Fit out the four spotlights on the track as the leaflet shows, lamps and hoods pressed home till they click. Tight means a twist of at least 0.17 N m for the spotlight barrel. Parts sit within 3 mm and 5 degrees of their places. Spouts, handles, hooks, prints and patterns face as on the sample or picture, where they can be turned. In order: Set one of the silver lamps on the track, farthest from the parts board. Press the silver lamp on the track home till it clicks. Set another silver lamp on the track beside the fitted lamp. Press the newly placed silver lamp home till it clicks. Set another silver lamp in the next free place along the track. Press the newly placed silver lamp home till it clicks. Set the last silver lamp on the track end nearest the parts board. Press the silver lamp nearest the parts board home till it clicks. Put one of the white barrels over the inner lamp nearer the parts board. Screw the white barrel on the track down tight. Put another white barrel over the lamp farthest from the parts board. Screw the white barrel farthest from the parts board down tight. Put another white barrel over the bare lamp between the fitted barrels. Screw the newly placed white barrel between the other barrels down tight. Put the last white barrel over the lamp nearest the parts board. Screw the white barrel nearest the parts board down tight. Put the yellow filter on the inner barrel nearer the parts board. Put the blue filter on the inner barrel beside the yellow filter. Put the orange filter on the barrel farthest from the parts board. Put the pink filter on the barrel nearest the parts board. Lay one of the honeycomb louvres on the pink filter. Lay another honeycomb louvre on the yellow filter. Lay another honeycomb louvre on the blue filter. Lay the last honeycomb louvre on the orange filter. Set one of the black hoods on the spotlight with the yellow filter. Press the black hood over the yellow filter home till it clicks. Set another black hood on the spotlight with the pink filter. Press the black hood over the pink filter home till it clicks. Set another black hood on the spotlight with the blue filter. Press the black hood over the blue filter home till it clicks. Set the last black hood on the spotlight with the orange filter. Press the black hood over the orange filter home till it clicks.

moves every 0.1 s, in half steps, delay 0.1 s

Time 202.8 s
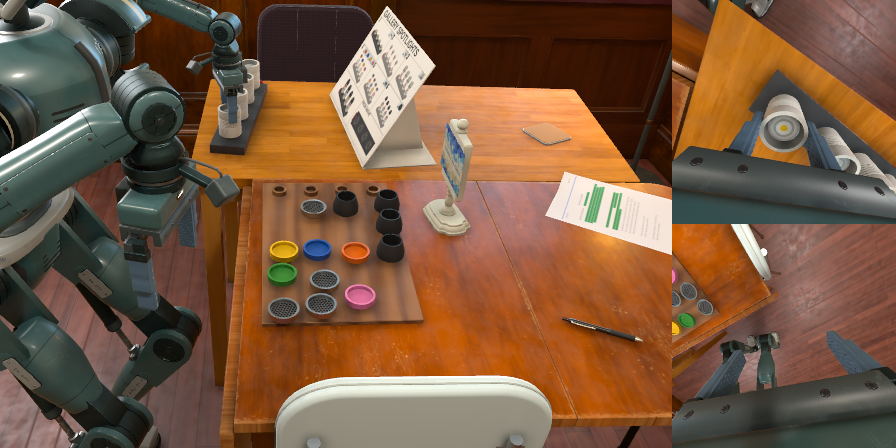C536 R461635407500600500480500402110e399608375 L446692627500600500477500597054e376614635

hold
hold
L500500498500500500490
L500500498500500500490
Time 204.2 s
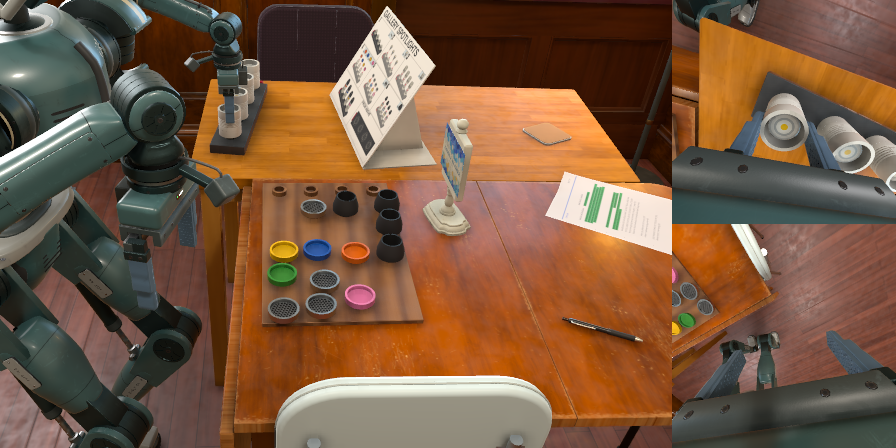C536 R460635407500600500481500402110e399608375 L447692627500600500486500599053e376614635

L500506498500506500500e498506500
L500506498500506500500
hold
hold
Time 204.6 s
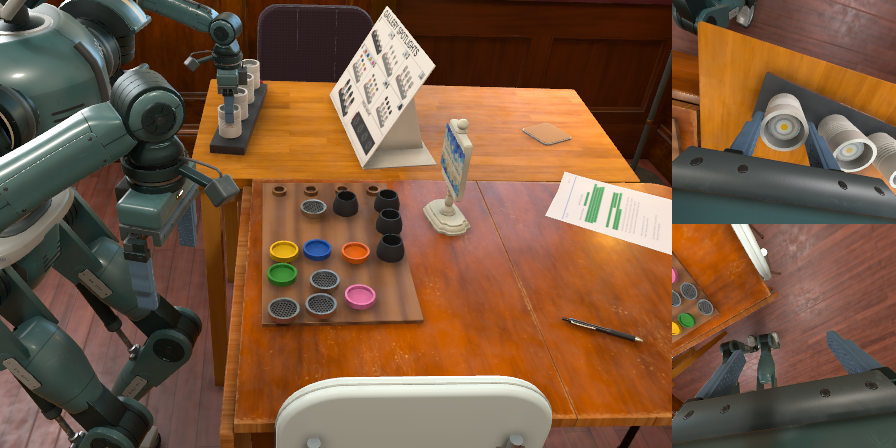C536 R460635407500600500480500402110e399608375 L447692627500600500490500599053e376615635

L500504498500500500510
L500502498500498500508
L500500500500490500500
L500498502500474500500
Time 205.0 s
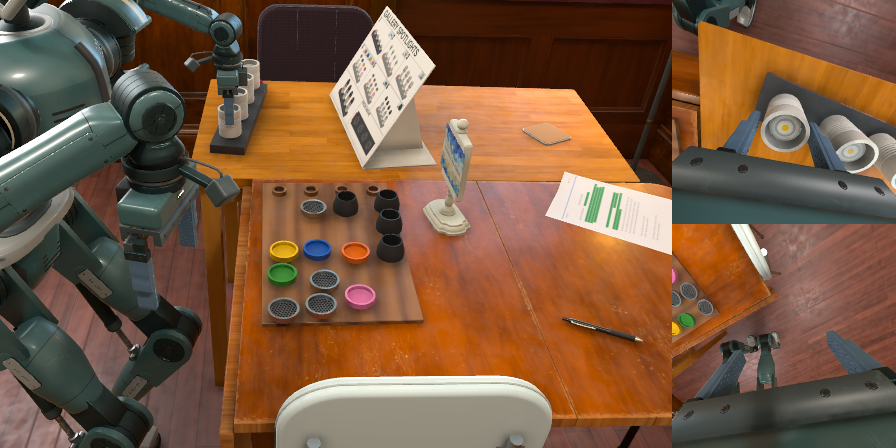C536 R461635407500600500480500402110e399608375 L447692626500600500487500599061e376615635

L500498502500440500500e500502500
L502500500500412498500
L500500500500398498500e496508498
L500500500500400500500
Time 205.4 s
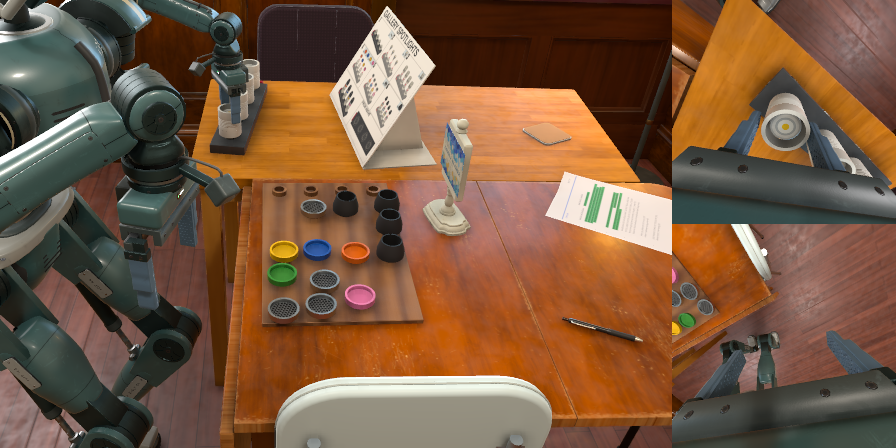C536 R461635407500600500481500402110e399608375 L447692626500600500437500577061e376615635

L500500500500436500500
L500500500500474500500
hold
L500500500500500500460
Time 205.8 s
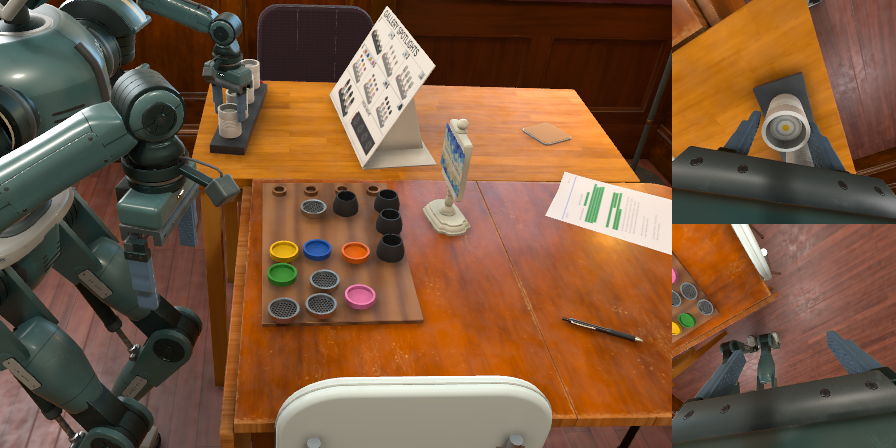C536 R461635407500600500481500402110e399608375 L447692626500600500417500556061e376616635

L500500500500502500460
L502500500498502500460
L502500498498502500490
L502500498500500498490
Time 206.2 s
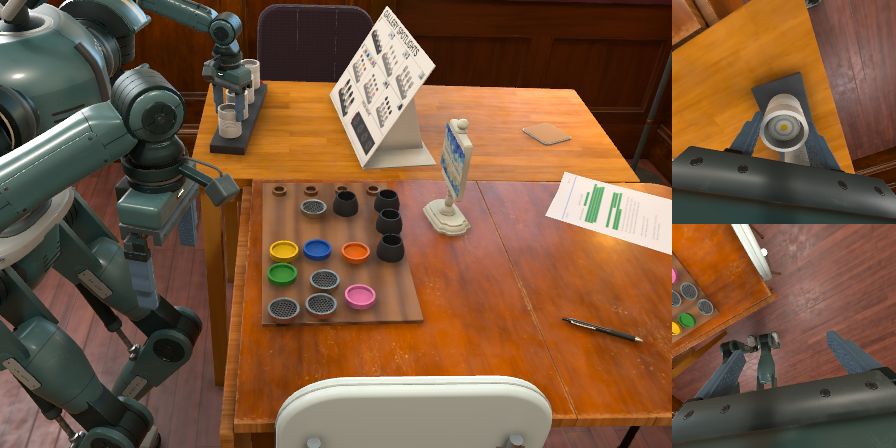C536 R461635407500600500481500402110e399608375 L446692627500600500417500556053e376615635

L504502498500502498490
hold
L504504498500506500500
L504504498500508500500
L504504498500512498500
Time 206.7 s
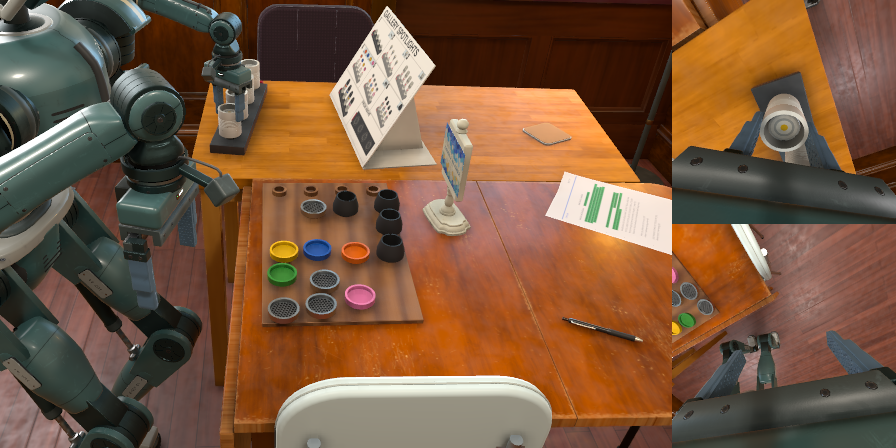C536 R460635407500600500481500402110e399608375 L446692627500600500418500558053e376615635

L504504498500514498500e500504500
hold
L504504498498506500500
hold
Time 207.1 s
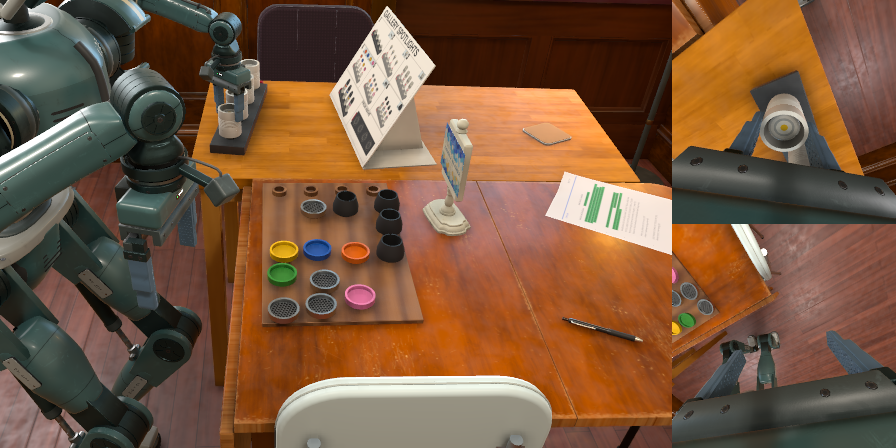C536 R460635407500600500481500402110e399608375 L446692627500600500422500562053e376616635

hold
L504504498500512498500
L504504498500520498500
L504502498500516498500
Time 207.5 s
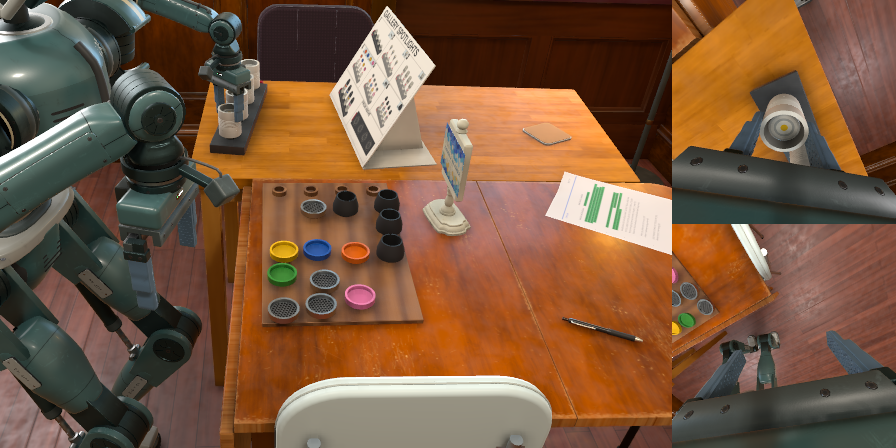C536 R460635407500600500480500402110e399608375 L446692627500600500425500567053e376615635

L504502500
hold
hold
L504502500500504500515
L504498500500500500500
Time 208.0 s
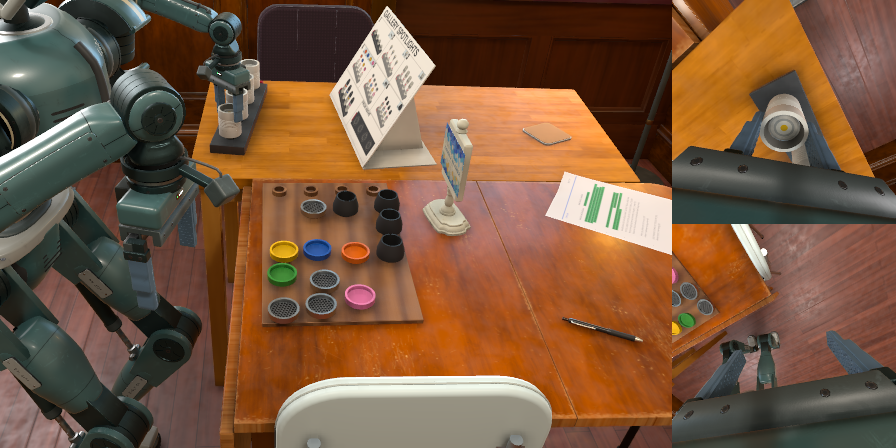C536 R460635407500600500480500402110e399608375 L446692627500600500426500568053e376615635

L504484500500498500500
L500468502500496500500e492502497
L499454514500492500500e487504495
L501450532500488500500e487502495
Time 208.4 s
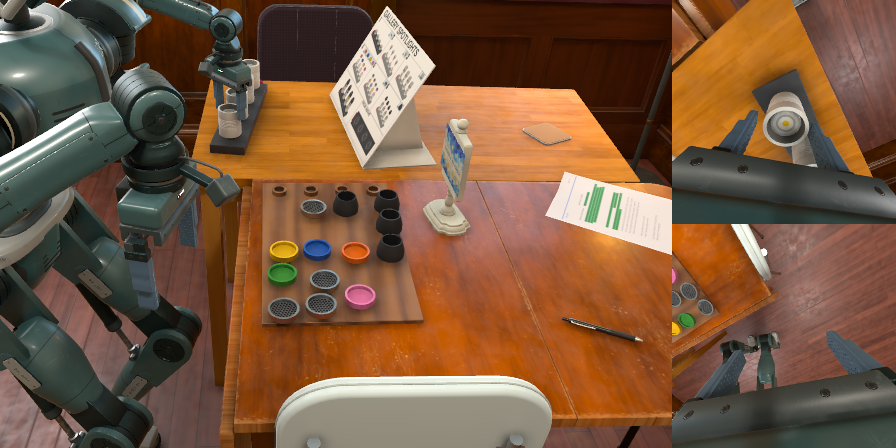C536 R461635407500600500481500402110e399608375 L447688627500600500425500566068e374615634

L504466562500486500500e496502498
L506488586500484500500e504502502
L505504592500484500500e513504505
L504510580500488500500
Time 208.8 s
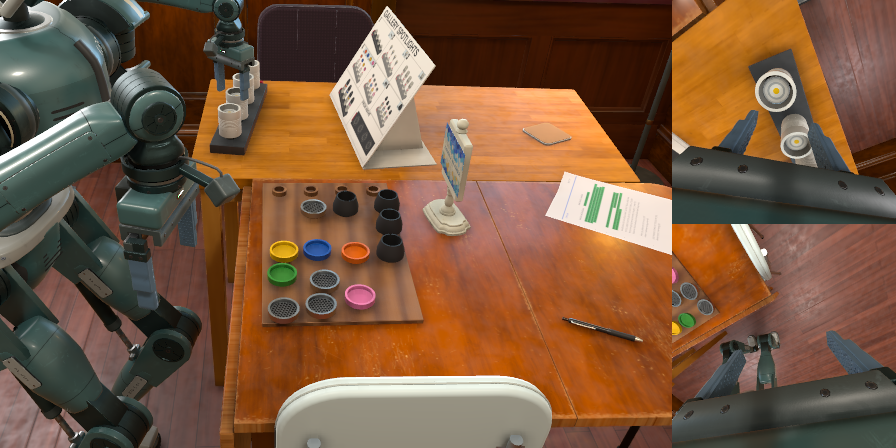C536 R460636407500600500480500402110e399608375 L447682641500600500418500557068e375616634

L503526550500492500500
L500544522
L501546506502500500500
L500538500
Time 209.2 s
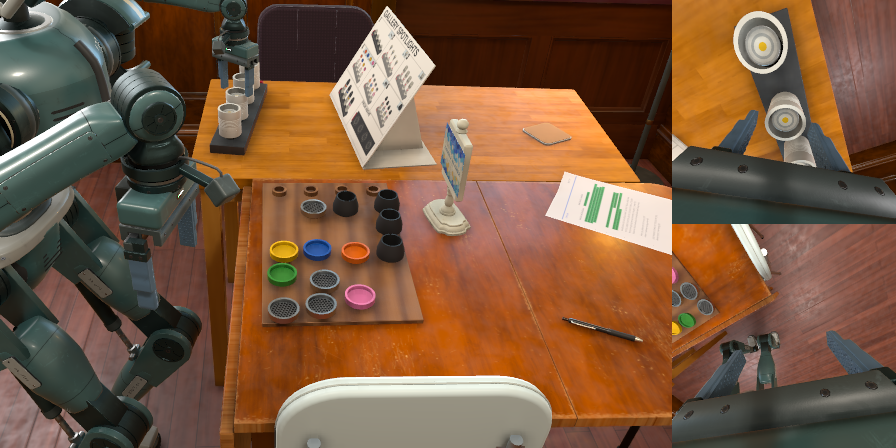C536 R461635407500600500481500402110e399608375 L448688650500600499415500553068e377617635

L500522498
hold
L500500500
hold
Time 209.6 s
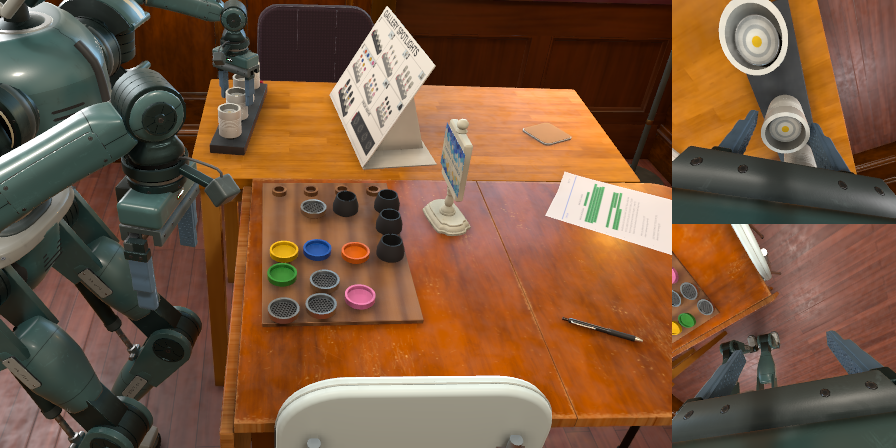C536 R461635407500600500480500402110e399608375 L448692650500600500415500553068e378617635

L500500500500500500460
L500500502500500500460
L500500502500500500460
L500502502500502500460
L502504500500502500490
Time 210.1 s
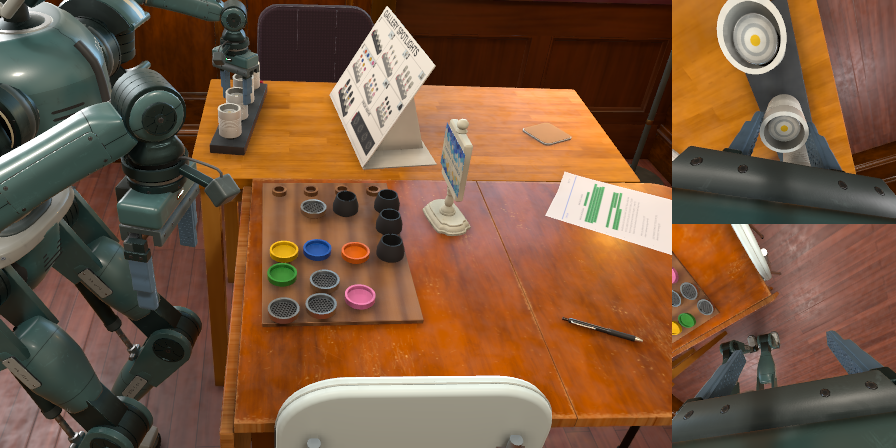C536 R461635407500600500481500402110e399608375 L448692650500600500415500553054e378617635

L502504500500506500490
L502504500500508500490
L502504500500512500500
L502504500500516500500
L502504500500516500500
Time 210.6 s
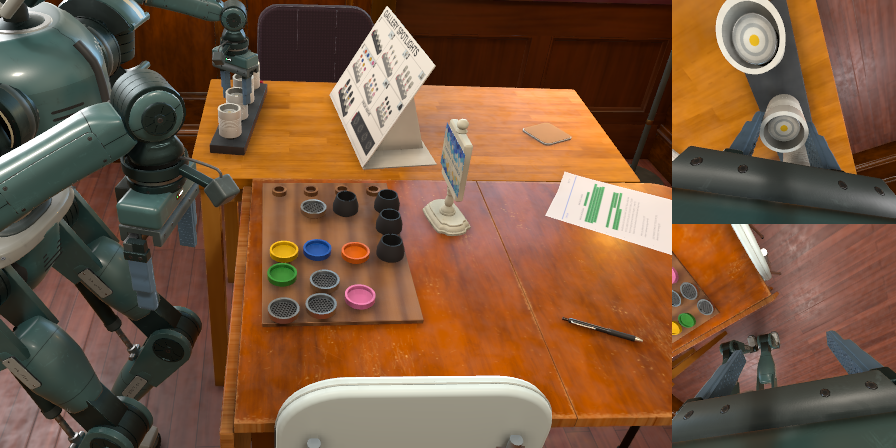C536 R460635407500600500481500402110e399608375 L448692650500600500416500555053e378617635

hold
hold
L502502498500508500513
L502498498
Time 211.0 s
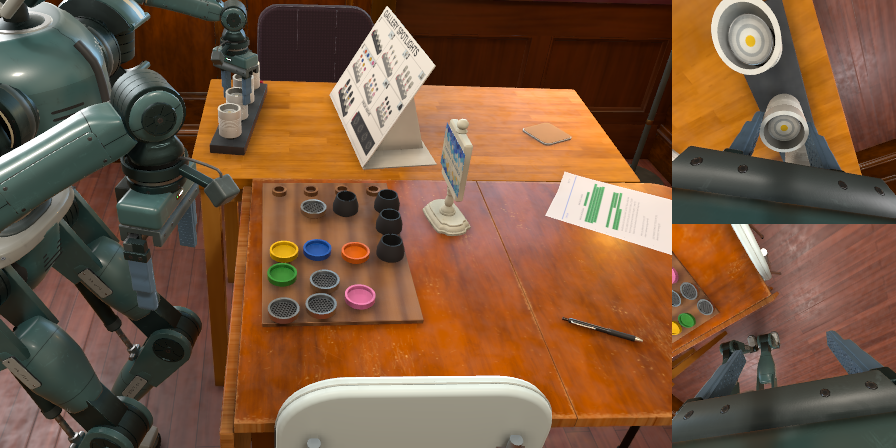C536 R460635407500600500481500402110e399608375 L448692650500600500418500557053e378617635

L502482500
L500464498e492500497
L506446479e492500497
L514442452e496500498
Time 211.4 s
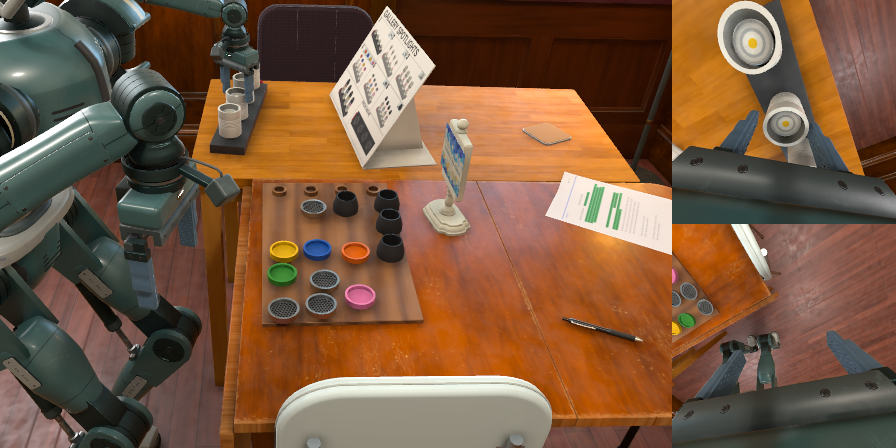C536 R461635407500600500480500402110e399608375 L448687650500600500420500560067e377616635

L523460421
L529486401
L532500388498500500500
L533504386
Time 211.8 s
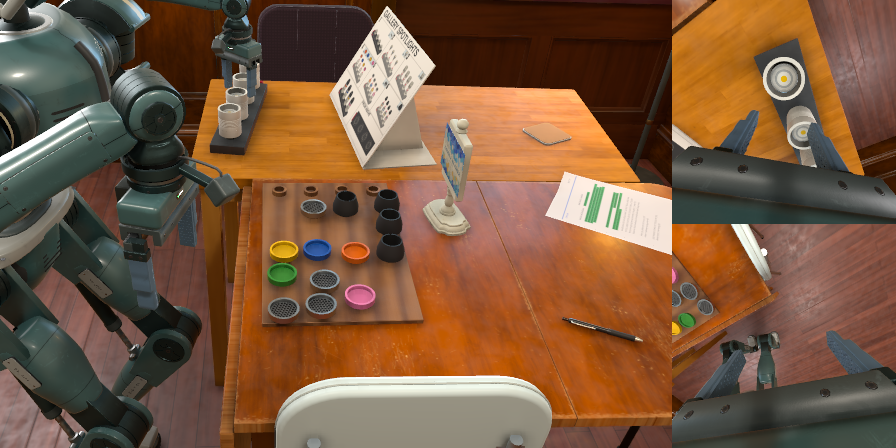C536 R461635407500600500480500402110e399608375 L453680633500600500420500560067e380616636

L533506384e558508515
L533508386e566514516
L531512386e580514512
L532516388e591514509
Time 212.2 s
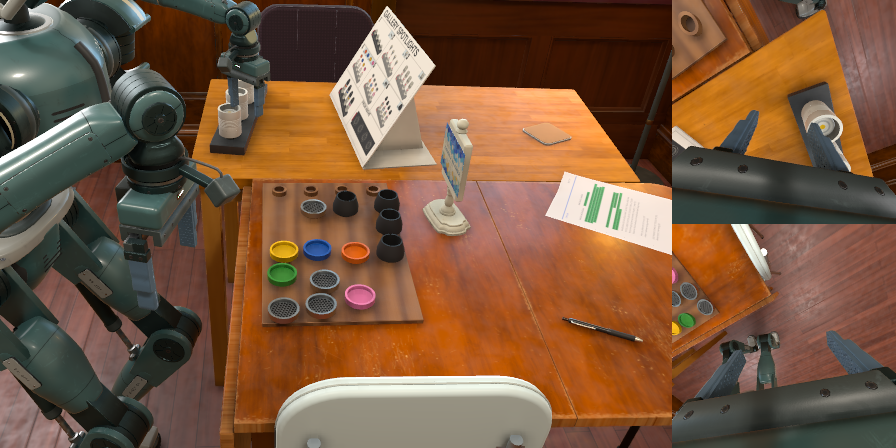C536 R461635407500600500481500402110e399608375 L460682609500600500420500560067e395618639

L532518388
L534518388
L531520386
L531522386498500498500
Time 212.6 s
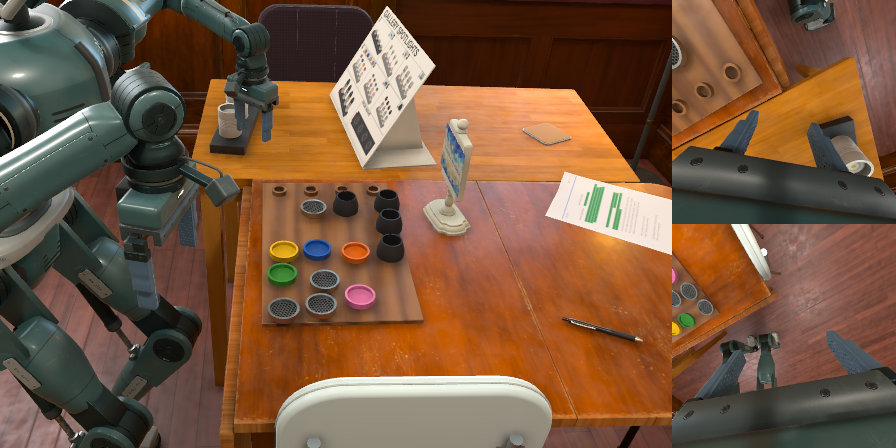C536 R461635407500600500481500402110e399608375 L467686586500600501420499560067e419621638

L530520389
L532520388
L532520388
L532522388498500500500
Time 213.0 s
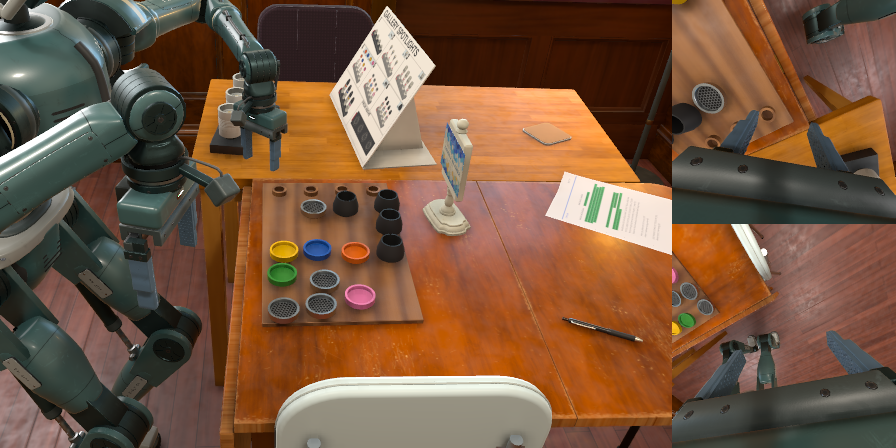C536 R461635407500600500481500402110e399608375 L473690562500600500420500560067e444626627

L532520388e601518418
L532520388
L532520388
L530520389
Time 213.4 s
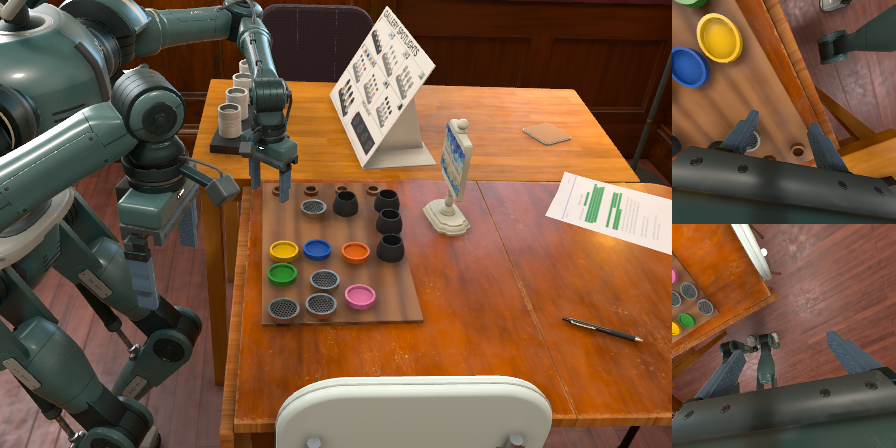C536 R461635407500600500481500402110e399608375 L480694539500600500420500560067e464630608

L530518393
L528518399
L523514421
L515510448
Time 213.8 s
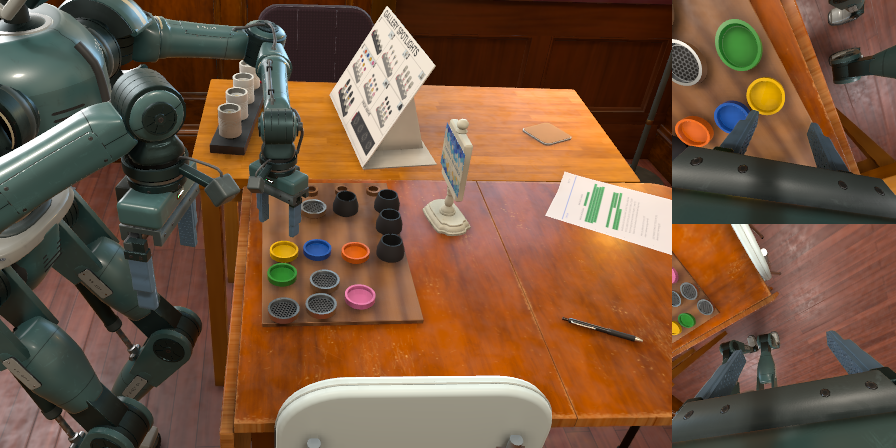C536 R461635407500600500480500402110e399608375 L486698517500600500420500560067e473635589

L508504475
hold
L500500500
hold
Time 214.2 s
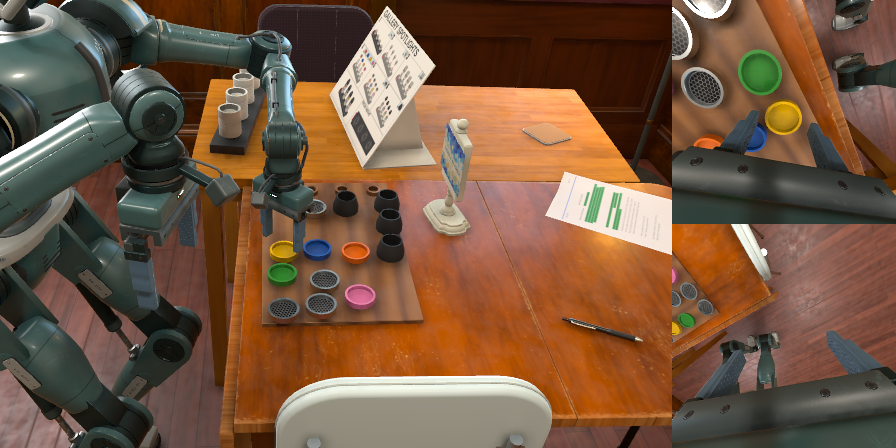C536 R461635407500600500481500402110e399608375 L488699513500600500420500560067e474635586

L500502502
L502514504
L505526506e498504502
L503534506
L502532502
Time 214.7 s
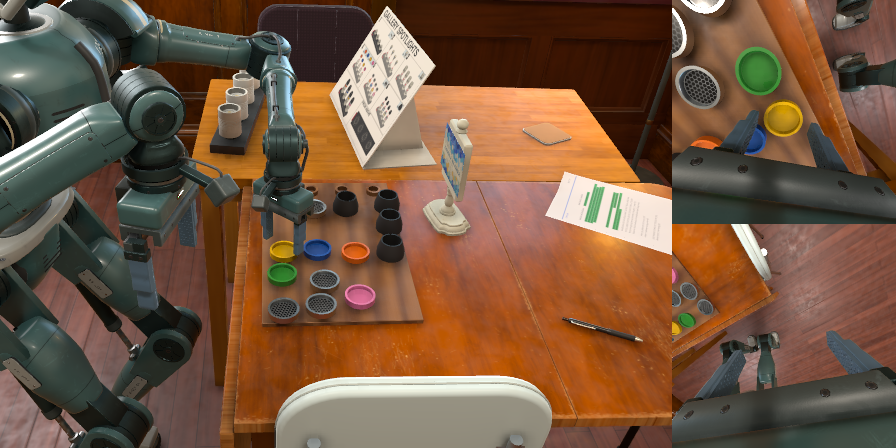C536 R461635407500600500480500402110e399608375 L488703514500600500420500560067e474637586

L500522500
L500508500
hold
hold
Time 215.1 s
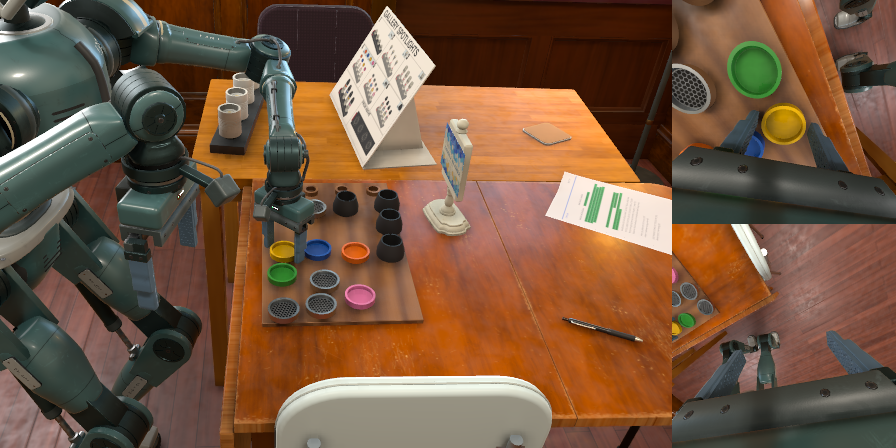C536 R461635407500600500480500402110e399608375 L488707514500600500420500560067e474638586

L500500500500500500484
hold
hold
hold
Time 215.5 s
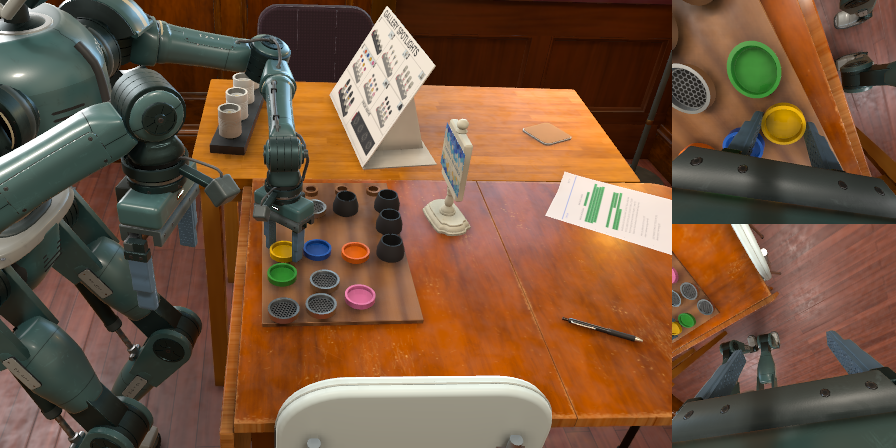C536 R461635407500600500480500402110e399608375 L488707514500600500420500560054e474638586

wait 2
L500490500500500500495
L500472500
L499452508500498502500
L492438523
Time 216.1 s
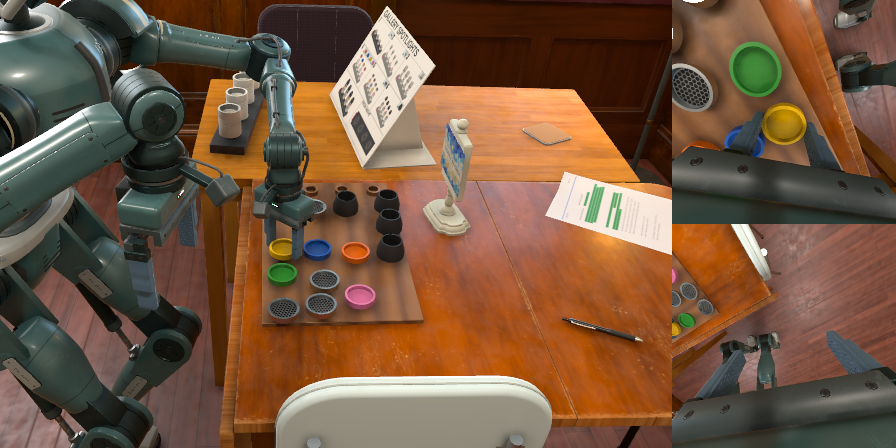C536 R461635407500600500480500402110e399608375 L488703514500600500420500560054e474636587

L485440550500496500500
L475456579500494500500
L469474597500492500500
L466482604500492502500
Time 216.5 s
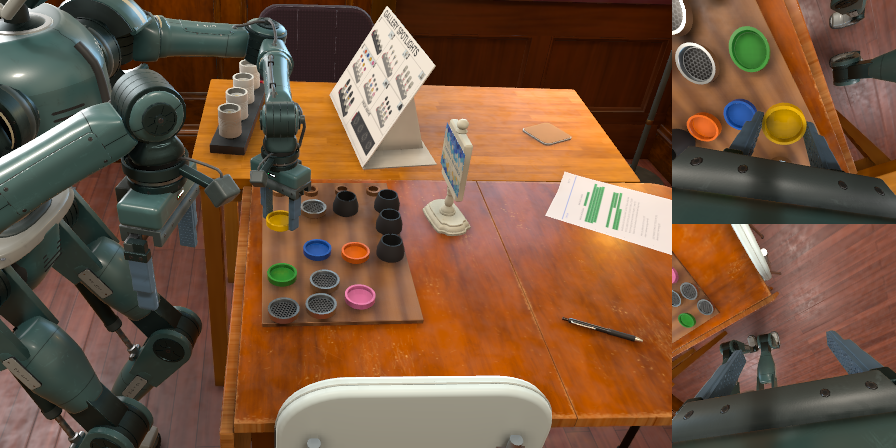C536 R461635407500600500481500402110e399608375 L484692526500600500418500557054e468631602

L464484606502492502500e434478591
L464484608502492502500e422476592
L466484606502492500500e412476589
L466482606500492500500
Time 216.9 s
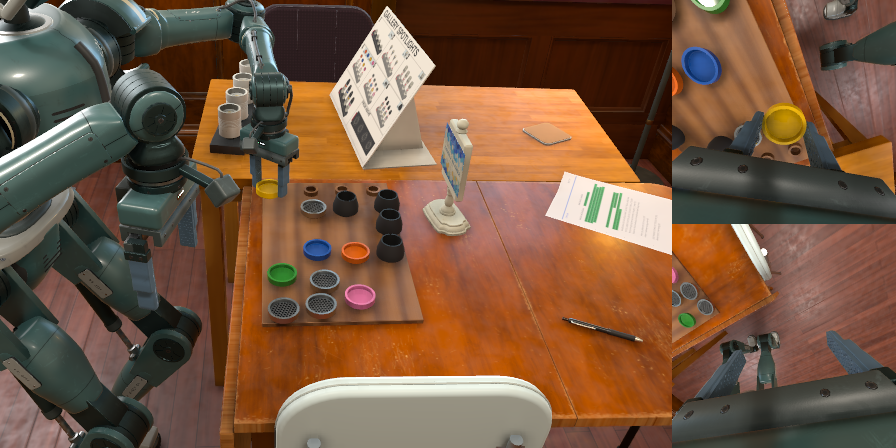C536 R461635407500600500480500402110e399608375 L477688548500600500415500552054e452626621

L466482606500492502500
L466484608502492502500
L466484608502492500500
L466484606502492500500
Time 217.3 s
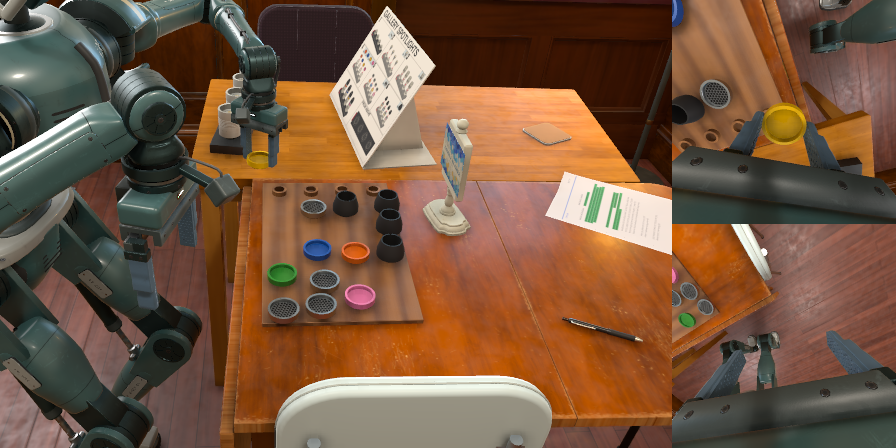C536 R461635407500600500481500402110e399608375 L469685570500600500412500547054e428622635

L466482608502492500500
L466482608502492500500
L464484608500490500500
L464486608500490502500e387488499
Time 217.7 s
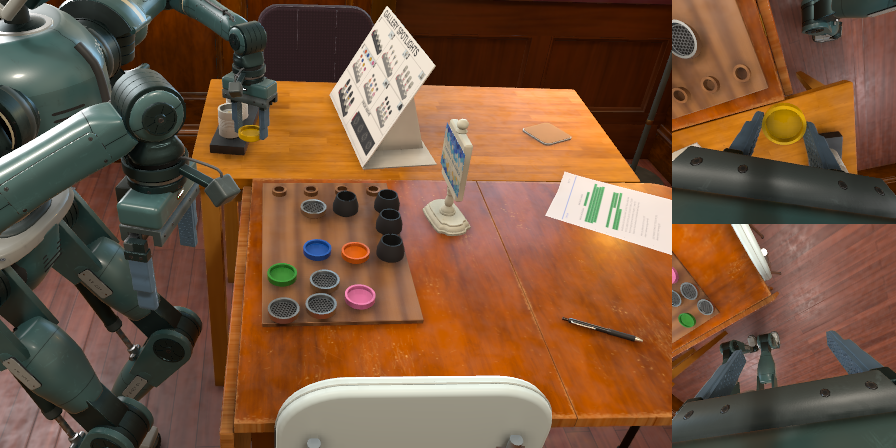C536 R461635407500600500480500402110e399608375 L462681592500600500409500542054e401618639

L466488608502492502500e405498491
L466490606502492500500
L466492606502492500500
L464494608502492500500
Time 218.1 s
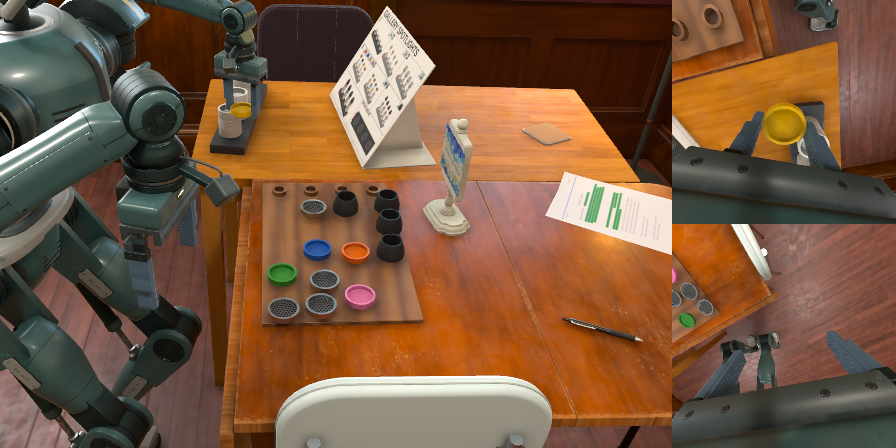C536 R461635407500600500481500402110e399608375 L455679615500600500407500536054e382617637

L466496606502492502500e450496485
L468496602500492502500e458498486
L472498585500494500500e471500489
L480498560502496500500e479500492
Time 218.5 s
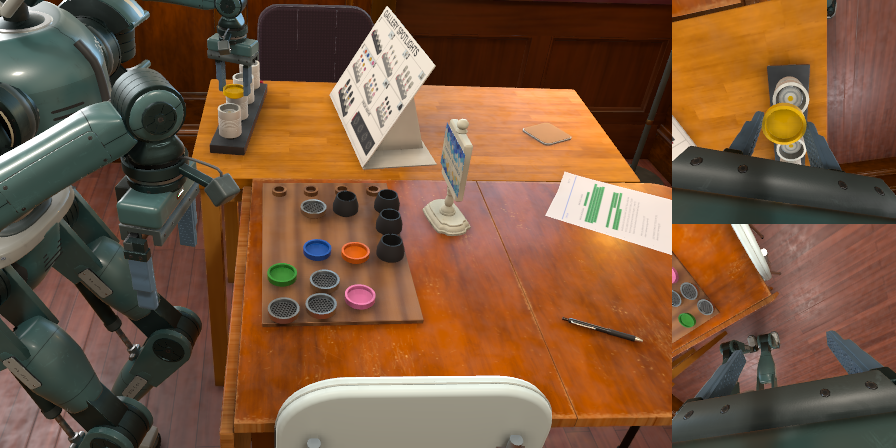C536 R461636407500600500480500402110e399609375 L448678636499600499405500530054e373616634

L489498535502496500500e492500497
L496500516
hold
hold
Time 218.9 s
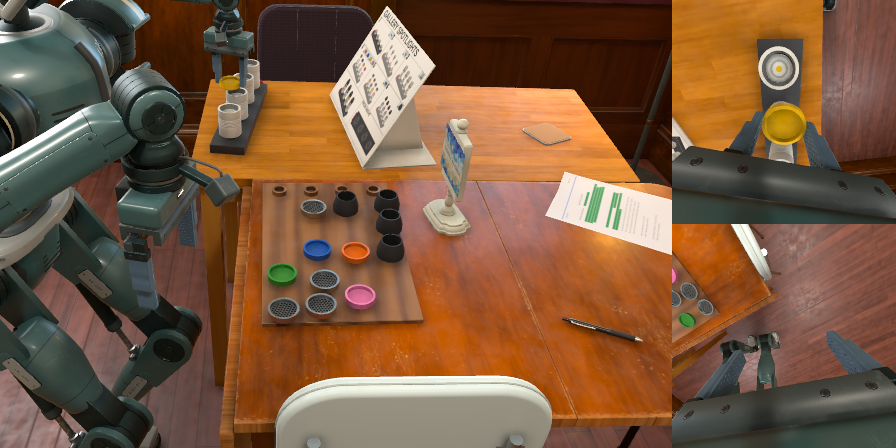C536 R461635407500600500481500402110e399608375 L445678643500600500404500528054e372616633

hold
L505504512
L508506523
L509510531
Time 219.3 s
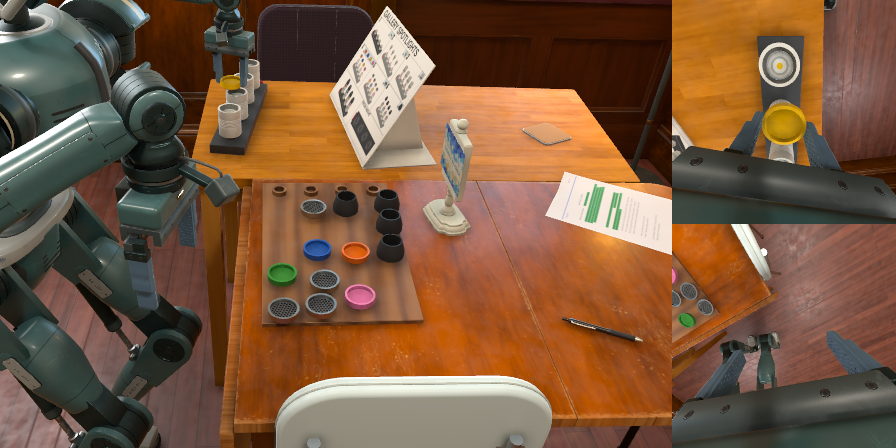C536 R461635407500600500481500402110e399608375 L446678645500600500404500528054e373616634

L509512531
L506514524
L503514514
L501516506
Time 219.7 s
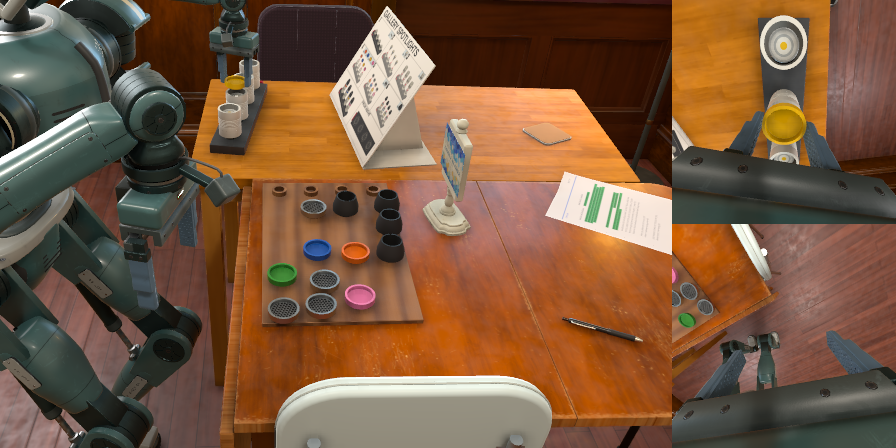C536 R461635407500600500481500402110e399608375 L448681650500600500404500528054e376616635

L500518502
L500516500
L500514500
L500514500
